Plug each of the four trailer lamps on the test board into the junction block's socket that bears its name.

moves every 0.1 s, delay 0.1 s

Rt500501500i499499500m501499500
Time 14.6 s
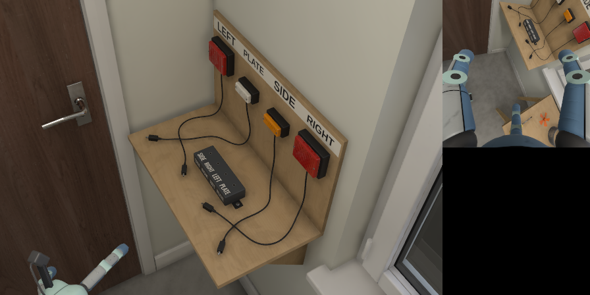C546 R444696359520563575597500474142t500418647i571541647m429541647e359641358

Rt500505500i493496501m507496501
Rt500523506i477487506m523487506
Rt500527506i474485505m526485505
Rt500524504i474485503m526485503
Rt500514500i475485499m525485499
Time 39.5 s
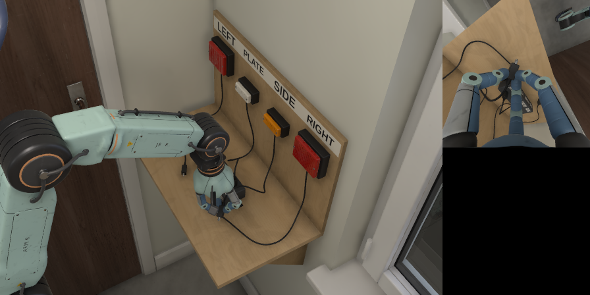C546 R497742436511599508413506549005t500478645i507501647m498502646e422645389

R497482516516505491500
R497482517516505491500
R497484519516505491500
R497485522516505492500
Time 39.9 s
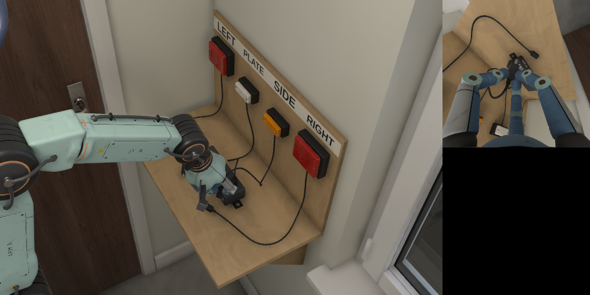C546 R496733444526592529418506556005t500478645i507501647m498502646e412641383

R496487524516505492500
R496488526517505492500
R496490530517506492500t500529484i461480460m535479462
R496492533516507493500t500532480i458479453m538478456
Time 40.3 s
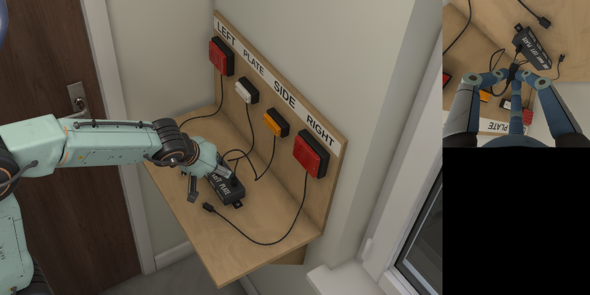C546 R495727455540578547423501563005t500478645i507501647m498502646e406640379

R496495538516508493500t500535477i456477447m540477450
R494499543515509494500
R493504548514510494500
R492510551511511495500
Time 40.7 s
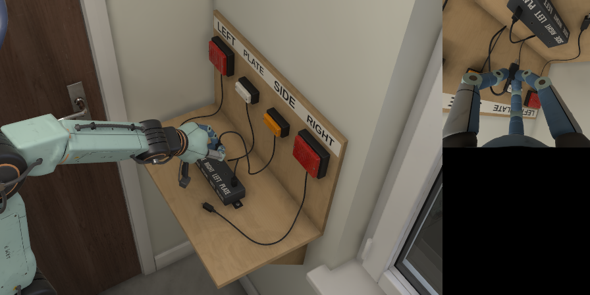C546 R494725471554561558431493572005t500478645i507501647m498502646e409641381

R491520551507512496500
R491530544503512496500
R491535534499511496500
R491537523497509498500t500531481i458479454m537478457
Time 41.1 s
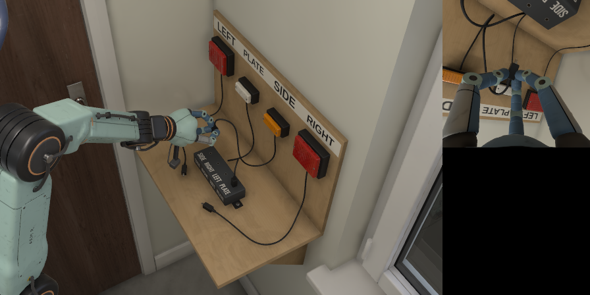C546 R491731490566551555442489581005t500478645i507501647m498502646e419646397

R494533512496506499500t500527484i461481461m534480464
R496527505497502500500t500525487i464482466m532481469
R498517501498500501500
R499507499m532481468
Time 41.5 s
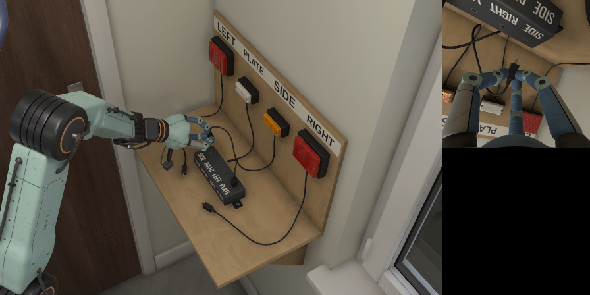C546 R488747498573552544451495587005t500478645i507501647m498502646e423652412

R500502499499500500500
R500500500
hold
hold
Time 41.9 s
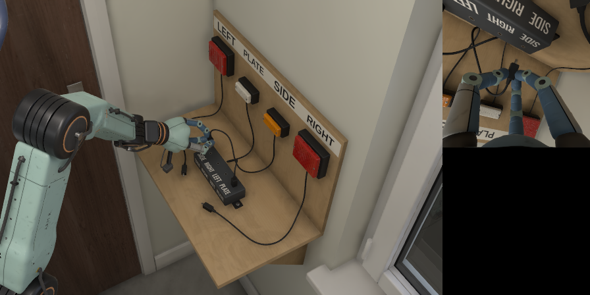C546 R488749498573553543451496587005t500478645i507501647m498502646e424653413

R500502500501500501500
R500506500502500502500
R501508500
R501508500501500501500t500525486
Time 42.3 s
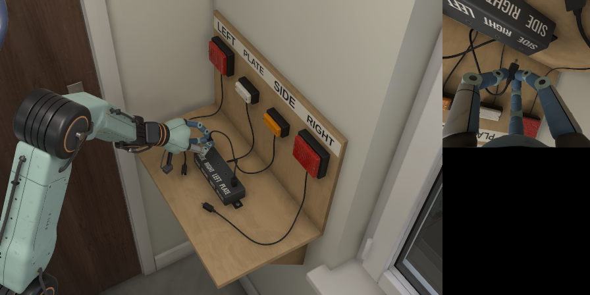C546 R488751498572553544452493587005t500478645i507501647m498502646e424653414

R500508500
R500508500
R500507500
R500506500
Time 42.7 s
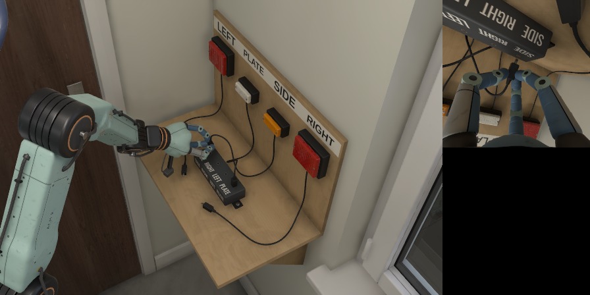C546 R488754498572554544452492587005t500478645i507501647m498502646e425655416

R500505500
R500505500
R500506500
R500507500t500527485i462481463m534480465
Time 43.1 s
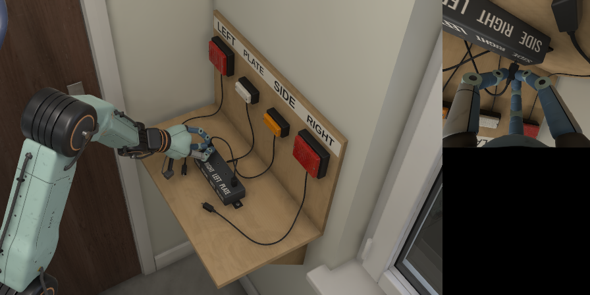C546 R488756498572553544452492587005t500478645i507501647m498502646e426655417

R500508501t500530482i459479457m537479459
R500509501t500533478i457478450m539477452
R501509501t500535477i456477447m540477449
R501508500
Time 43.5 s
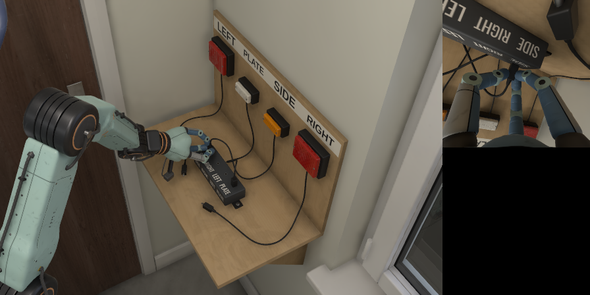C546 R488758498572553544452493587005t500479645i507501647m498502646e426656418

R501509501t500534478
R501510501
hold
hold
R501507501
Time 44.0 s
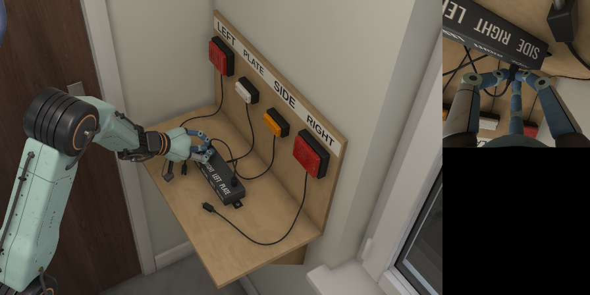C546 R488758498573552545452493587004t500479644i506501647m497502646e427657419

R501504501
R501502501
R501500501
R501499501
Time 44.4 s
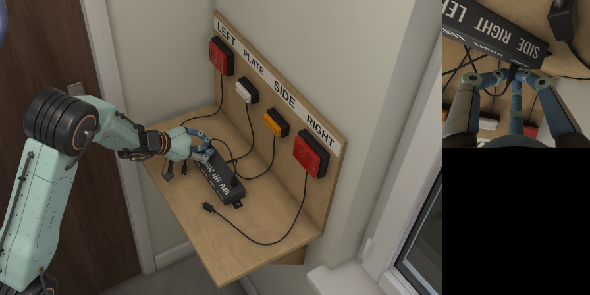C546 R488758498572553544452493587004t500479645i507501647m498502646e426656418

R501499501
hold
hold
Rt500500497i482492487m514491489
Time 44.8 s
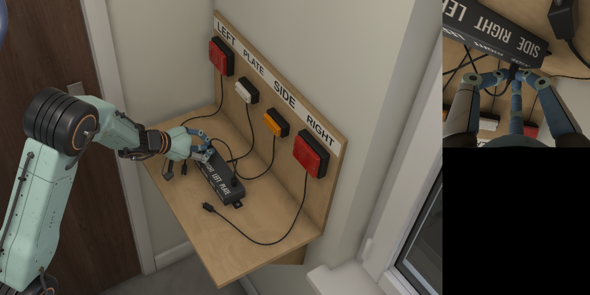C546 R488758498572554544452492587005t500479645i507501647m498502646e426656418

Rt500478499i500503499m495502501
Rt500480498
Rt500479499
Rt500499501
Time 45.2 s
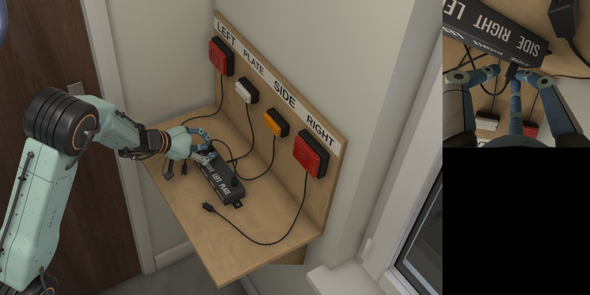C546 R488757498572554544452492587021t500460643i508503647m494503647e426656418

Rt500507503
Rt500510503
Rt500506502
Rt500503501
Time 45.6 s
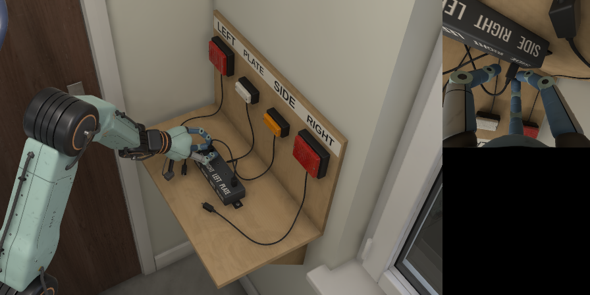C546 R488757498572554544452492587019t500464646i507504647m493504647e426656418

hold
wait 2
R494496497500499501500
R489492494500496502500
R489491492500492505500
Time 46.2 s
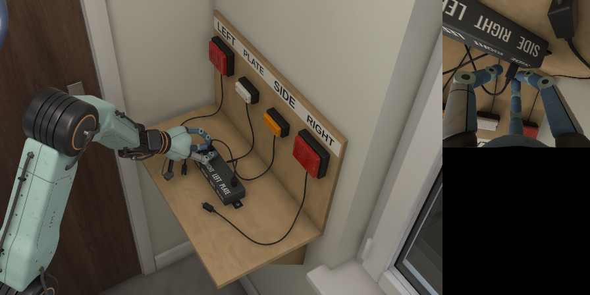C546 R488757498571554545451492587018t500466647i507504647m493504647e426656417

R491492492499489509500
R492492493497486511500
R491492494496484511500
R491492493495484510500
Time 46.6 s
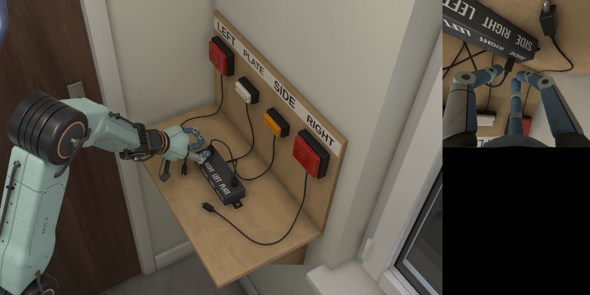C546 R483754495557562554439488579018t500466647i507504647m493504647e424650407

R492493494494485509500
R494494497495488508500
R496497497495492505500
R497498497495494504500
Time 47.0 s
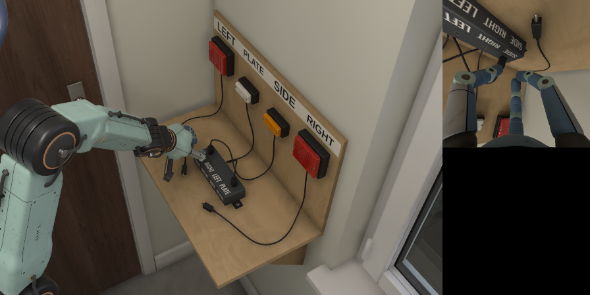C546 R478751493536573559426484565018t500466647i507504647m493504647e423647400

R497498498495494503500
R496497499494493504500
R494496498492490505500
R493496497490487506500
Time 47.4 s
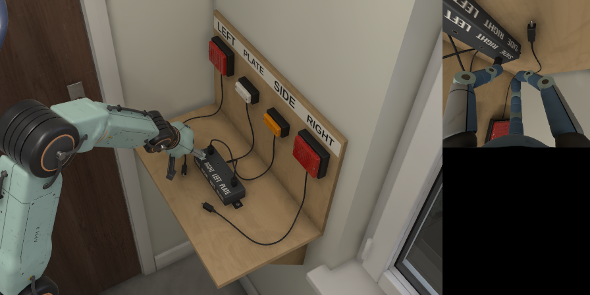C546 R477750492526579556421484559018t500466647i507504647m493504647e423647399

R492497497488486505500
R492499498487486505500
R493501499486487504500
R494503499485488504500
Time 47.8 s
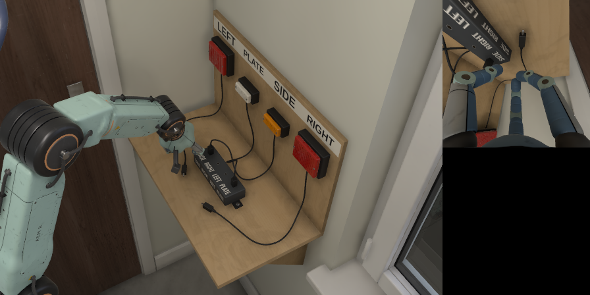C546 R473749490511588547412486546018t500466647i507504647m493504647e424648401

R495505500484489503500
R496507501484489503500
R497508502484490502500
R498508502483490501500
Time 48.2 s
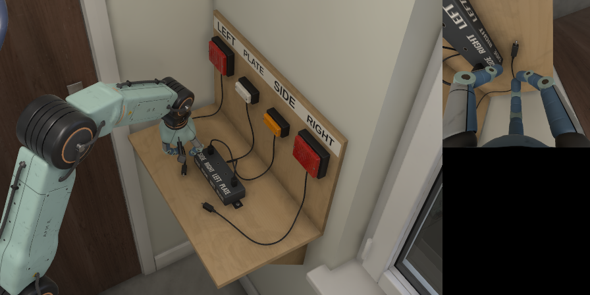C546 R470751489499596527406490533018t500466647i507504647m493504647e428652409

R498508502483491500500
R498509502483492500500
R498510503483492499500
R499510503482493499500
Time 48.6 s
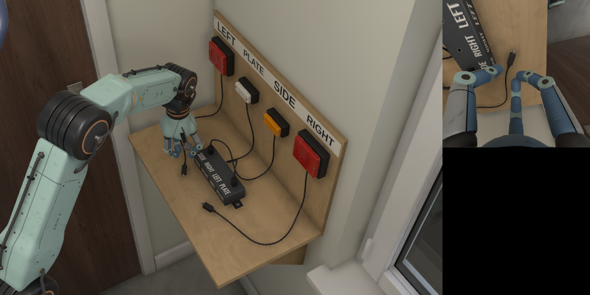C546 R469755489496600498402496520018t500466647i507504647m493504647e432660420

R499510502482494498500
R499510502482494497500
R499510502482495496500
R499510502484496496500
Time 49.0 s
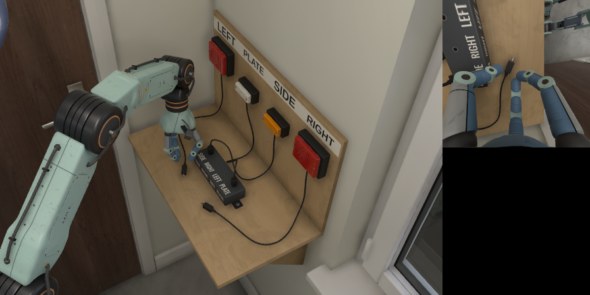C546 R469759489500596471401503510018t500466647i507504647m493504647e434671433

R499508502488498497500
R499506501492499498500
R500503500496499499500
hold
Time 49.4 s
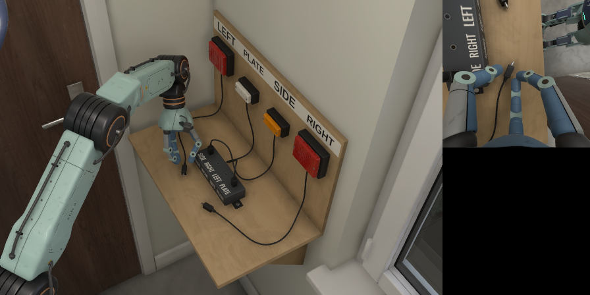C546 R469762490505589454401508506018t500466647i507504647m493504647e433680442

hold
R498505502
R497511504500499500500
R498514503
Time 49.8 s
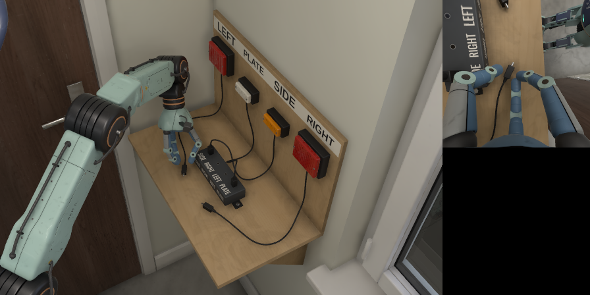C546 R469763490506588453401509505018t500466647i507504647m493504647e433681443

R499514501
R500512500
R500508500
R500505501
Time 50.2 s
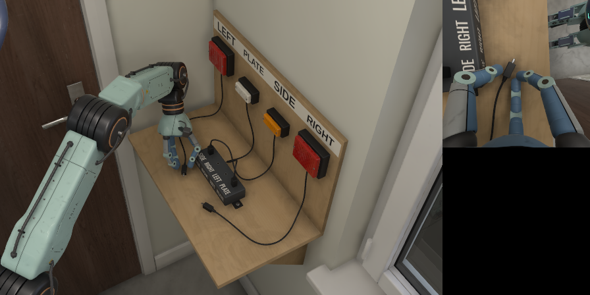C546 R468769491506588452400509504017t500467647i507504647m493504647e433684445

hold
Rt500498500
Rt500497500
Rt500504500i496498500m504498500
hold
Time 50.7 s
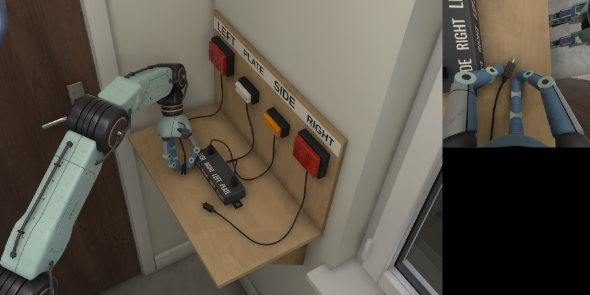C546 R468770491507588453401510504017t500468646i507504647m493504647e433684445

hold
Rt500504500
Rt500504500
Rt500504500
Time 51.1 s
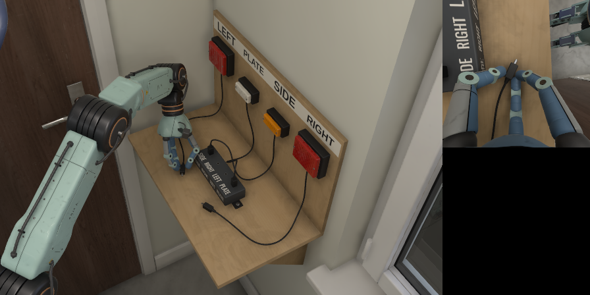C546 R468770491506588453401509504011t500472646i507503648m495502648e433684445

R500501499500500500500t500506498i487494493m511494494
Rt500521490i470484475m528484476
Rt500533480i459478454m540478455
Rt500534478i458478451m541478451
